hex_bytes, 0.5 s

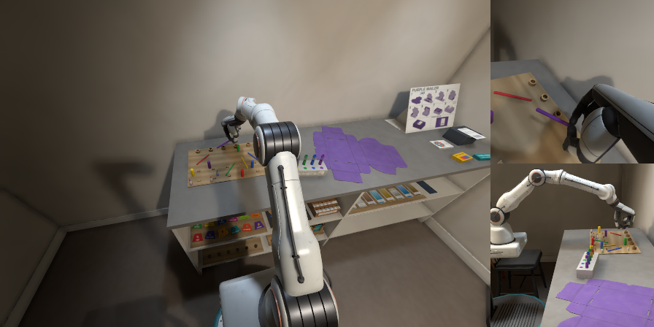R -82 620 844, 0 100 1, -52 -1 85, 0, tips 25 54 154, 27 77 156, 9 63 92, -14 60 82, -31 59 74. Base. Camera 1519, 0 69 72, 100 0 0

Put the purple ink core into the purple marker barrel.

85B7057F9800800800FFF800800800800800800800800800800800800800800800800800800
